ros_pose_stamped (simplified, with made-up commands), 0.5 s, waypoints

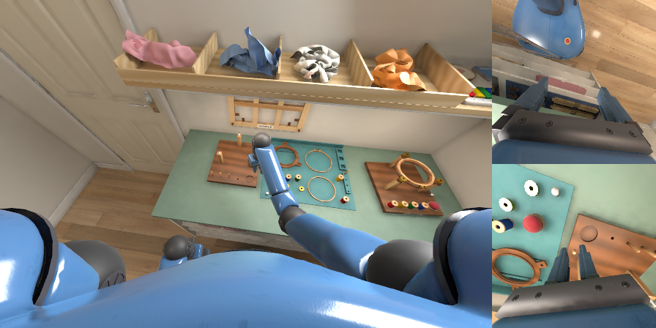R 547 -60 936, 3 1 -100, -33 94 0, 22. L 161 212 877, 0 0 -100, 0 100 0, 94. Base. Camera 100 0 1665, 55 0 -84, 0 -100 0
right_pose: {position: {x: 0.5468, y: -0.0602, z: 0.9362}, orientation: {x: -0.168, y: 0.986, z: 0.004, w: 0.018}}
right_gripper: {position: 0.0217}
left_pose: {position: {x: 0.1610, y: 0.2121, z: 0.8768}, orientation: {x: 0.000, y: -1.000, z: 0.000, w: 0.000}}
left_gripper: {position: 0.0940}
base: {forward: 0.0000, left: 0.0000, turn_left: 0.000}

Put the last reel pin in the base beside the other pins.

right_pose: {position: {x: 0.5550, y: -0.2543, z: 0.9335}, orientation: {x: 0.023, y: 0.999, z: -0.001, w: 0.045}}
left_pose: {position: {x: 0.1609, y: 0.2121, z: 0.8768}, orientation: {x: 0.000, y: -1.000, z: 0.000, w: 0.000}}
base: {forward: -0.0002, left: 0.0002, turn_left: 0.000}
